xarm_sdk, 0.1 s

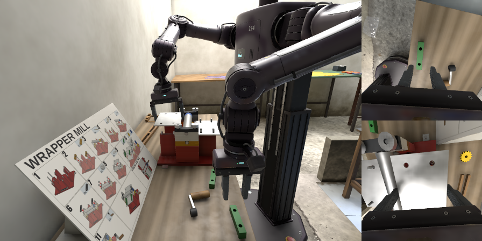R 473 -22 163, -11 3 -99, 94 -31 -11, 107. L 385 408 89, 0 -1 -100, 98 -21 0, 38. Base. Camera 601 775 440, -21 -92 -34, -97 23 -4
right.set_servo_cartesian([472.9, -21.7, 163.0, -173.4, 0.4, 72.0])
right.set_gripper_position(827)
left.set_servo_cartesian([385.2, 408.4, 88.8, 179.9, 0.5, 77.9])
left.set_gripper_position(296)
base.move(0.0, 0.0, 0.0)

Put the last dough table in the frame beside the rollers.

right.set_servo_cartesian([474.2, -22.7, 163.4, -173.4, 0.4, 72.0])
right.set_gripper_position(734)
left.set_servo_cartesian([382.1, 423.1, 70.7, 180.3, 0.2, 78.2])
base.move(-0.1, 0.1, 0.0)
